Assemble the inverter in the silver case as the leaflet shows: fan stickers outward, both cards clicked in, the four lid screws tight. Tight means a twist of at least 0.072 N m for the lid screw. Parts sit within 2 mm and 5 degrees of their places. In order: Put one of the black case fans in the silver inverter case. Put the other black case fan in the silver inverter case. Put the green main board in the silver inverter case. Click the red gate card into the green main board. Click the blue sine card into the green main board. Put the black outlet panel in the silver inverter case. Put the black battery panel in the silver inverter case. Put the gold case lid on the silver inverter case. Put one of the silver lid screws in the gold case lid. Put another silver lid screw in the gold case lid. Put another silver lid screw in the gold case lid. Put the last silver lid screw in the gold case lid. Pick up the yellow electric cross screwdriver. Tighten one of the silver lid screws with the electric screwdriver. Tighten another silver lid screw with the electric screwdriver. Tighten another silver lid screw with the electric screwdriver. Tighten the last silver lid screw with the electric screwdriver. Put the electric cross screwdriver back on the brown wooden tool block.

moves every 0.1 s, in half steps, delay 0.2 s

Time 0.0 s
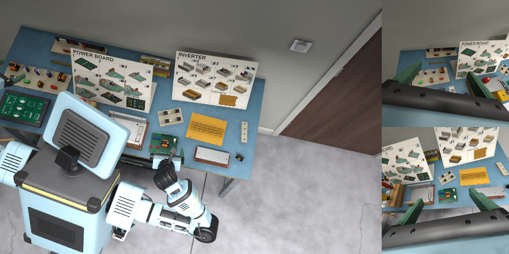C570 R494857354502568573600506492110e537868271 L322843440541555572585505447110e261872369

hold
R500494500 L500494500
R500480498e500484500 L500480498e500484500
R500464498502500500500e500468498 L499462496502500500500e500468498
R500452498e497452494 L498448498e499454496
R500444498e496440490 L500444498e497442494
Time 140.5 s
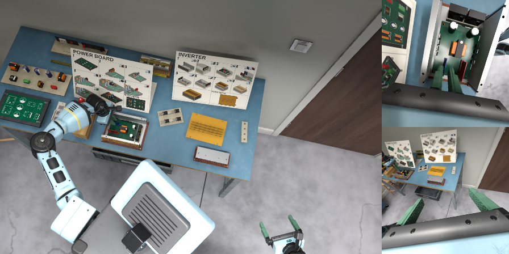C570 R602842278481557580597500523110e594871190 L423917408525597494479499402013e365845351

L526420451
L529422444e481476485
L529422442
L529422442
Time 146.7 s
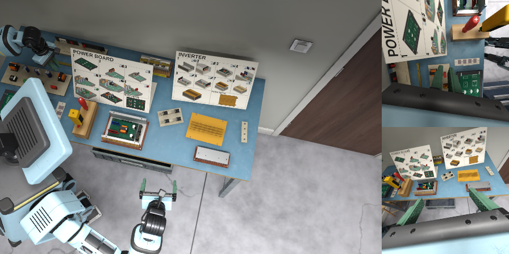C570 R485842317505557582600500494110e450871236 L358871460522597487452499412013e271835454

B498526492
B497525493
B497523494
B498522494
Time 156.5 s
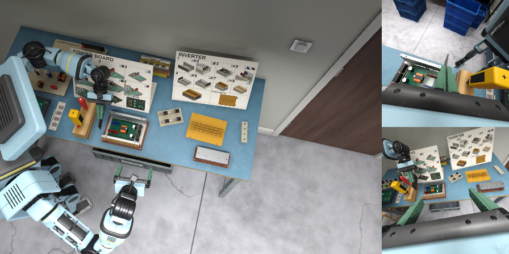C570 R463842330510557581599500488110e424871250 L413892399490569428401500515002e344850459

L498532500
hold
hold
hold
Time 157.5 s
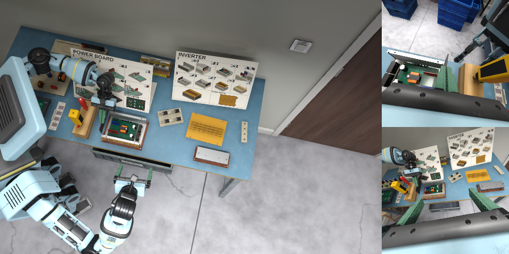C570 R463842330510557581599500488110e424871250 L412901399485570430402500521002e346854456

hold
hold
hold
hold
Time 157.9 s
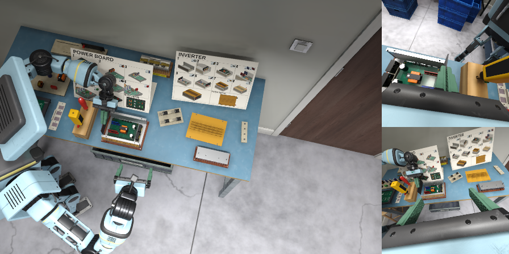C570 R463842330510557581599500488110e424871250 L414904399485570430402500521002e347855455

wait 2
L500506500
L502516500
L502532500
L500544498
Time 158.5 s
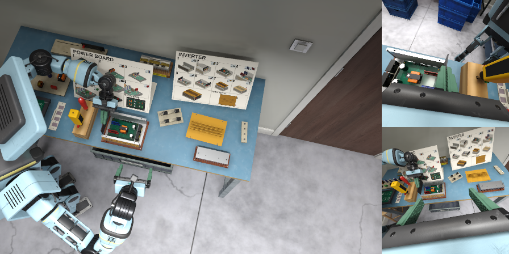C570 R463842330510557581599500488110e424871250 L414905399485570430402500521002e347856455

L498556498
L500556502
L501544504
L501536504
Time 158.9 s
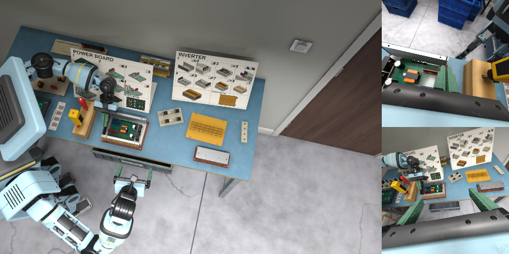C570 R463842329510557581599500488110e424871250 L414913399485570430402500521003e348861453

L499532506
hold
hold
hold
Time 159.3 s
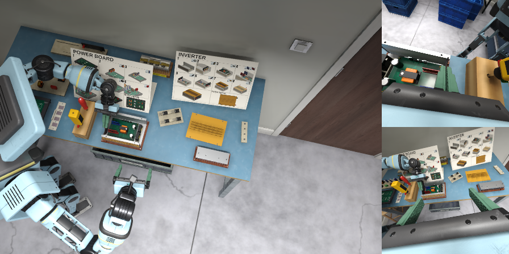C570 R463842329510557582599500488110e424871250 L414915398486570430402501521002e348861452

hold
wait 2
L497522505
L497508505
L498496502
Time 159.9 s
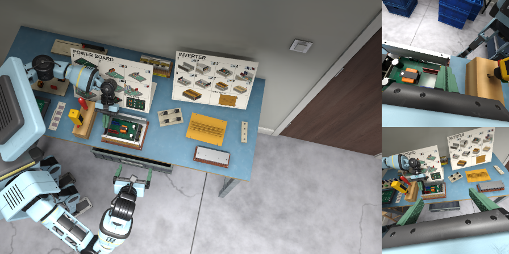C570 R463842329510557582599500488110e424871250 L414915398486570430402501521002e348861452

L498484502500500500500
L500472500
L500468498
L500472498
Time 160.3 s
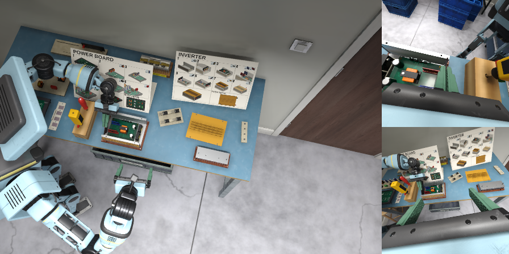C570 R463842330510557581599500488110e425871250 L414912399486570430402501520002e347860454

L500476498e501480504
L500484498
hold
hold
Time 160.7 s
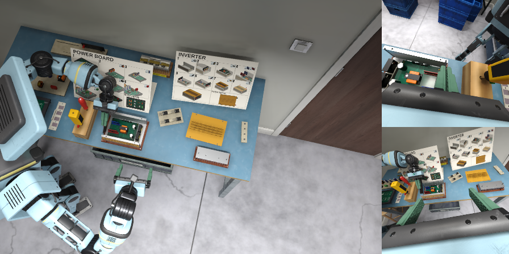C570 R463842330510557582599500488110e425871250 L414907398486570430402501521002e347856455

hold
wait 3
L500498500486500502500
L498494500475500506500
L498494500469502507500
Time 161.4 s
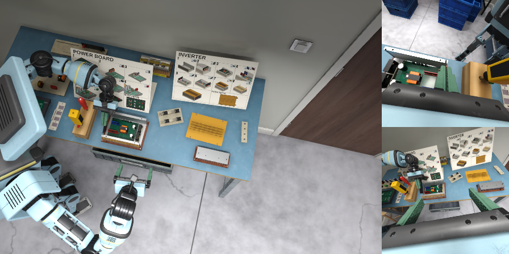C570 R463842329510557582599500488110e424871250 L414906398485567427402501521002e347857454

L500492498469502507500
L500492498469500507500
L498492500469500507500
L498494500469502507500
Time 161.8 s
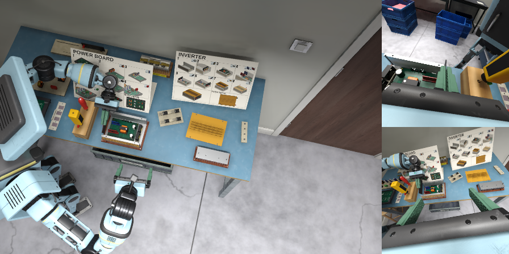C570 R463842329510557581599500488110e424871250 L413904398481545412402501521002e348865451

L498494500471502507500
L500496500483500505500
hold
hold
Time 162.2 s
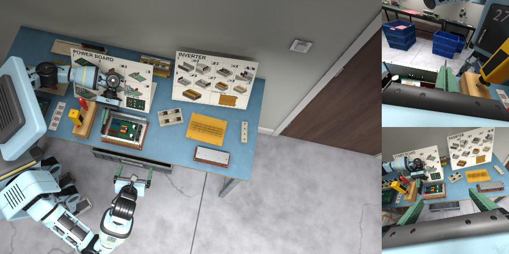C570 R463842330510557581599500488110e424871250 L413903398479529406402500522002e349870447

hold
L500502500
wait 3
L500506500
L498514502
L498530502
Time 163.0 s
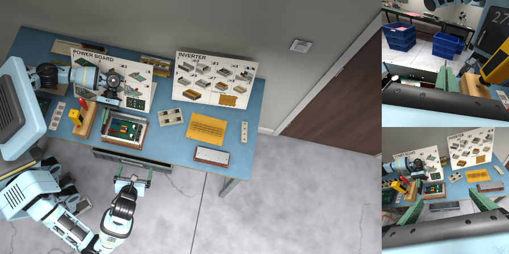C570 R463842330510557581599500488110e424871250 L413904398479529406402500522002e349871446

L500544500
L502552500
L500560502
L501556504
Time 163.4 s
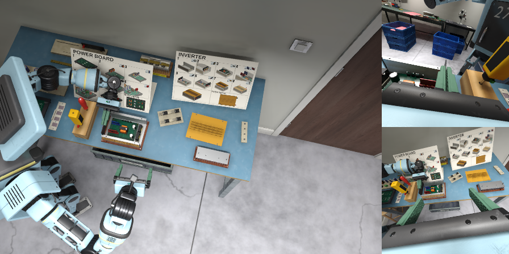C570 R463842329510557582599500488110e424871250 L413911398480530407402501522002e351873442

L499558504
R510504512 L508504509498500502500
hold
L508500509500500502500
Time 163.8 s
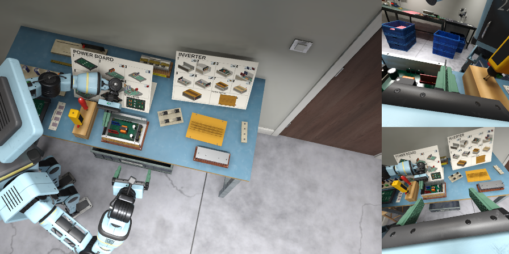C570 R462842328510557582599500488110e424872250 L413913398479529407403502522002e354874437

hold
hold
L507480505
L507468505
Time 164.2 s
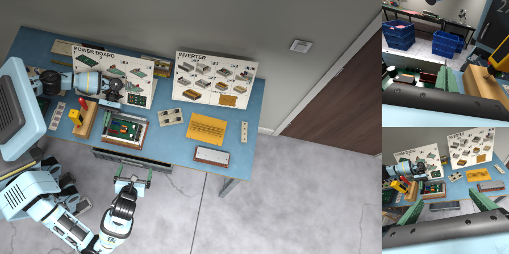C570 R463843330510557581599500488110e425871250 L413914399478528407403500522002e352875440

L507466503
L505468503
L503468504
L503470504
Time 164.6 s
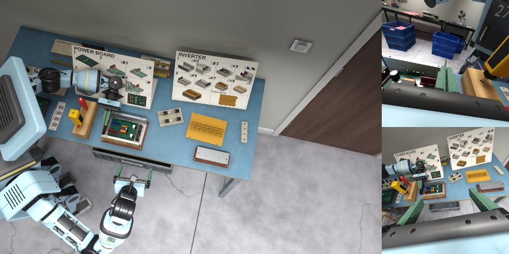C570 R463842330510557582599500488110e424871250 L414908399479528407403500522002e351872443

L503482504
hold
hold
L500500498
